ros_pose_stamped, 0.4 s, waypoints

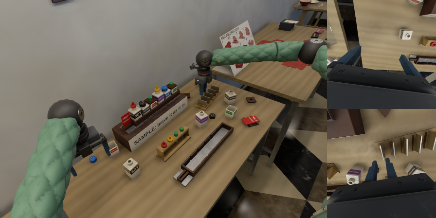R 876 -196 116, -1 0 -100, 28 -96 0, 24. L 711 511 266, 0 0 -100, 0 -100 0, 110. Camera 216 522 807, 64 -42 -64, -60 -79 -9
right_pose: {position: {x: 0.8764, y: -0.1958, z: 0.1164}, orientation: {x: -0.990, y: -0.140, z: 0.004, w: 0.001}}
right_gripper: {position: 0.0236}
left_pose: {position: {x: 0.7109, y: 0.5106, z: 0.2659}, orientation: {x: 1.000, y: 0.000, z: -0.001, w: 0.000}}
left_gripper: {position: 0.1100}

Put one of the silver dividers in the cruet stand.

right_pose: {position: {x: 0.8808, y: -0.1974, z: 0.0483}, orientation: {x: -0.990, y: -0.141, z: 0.001, w: 0.001}}
left_pose: {position: {x: 0.7107, y: 0.5108, z: 0.2662}, orientation: {x: 1.000, y: 0.001, z: -0.001, w: 0.000}}
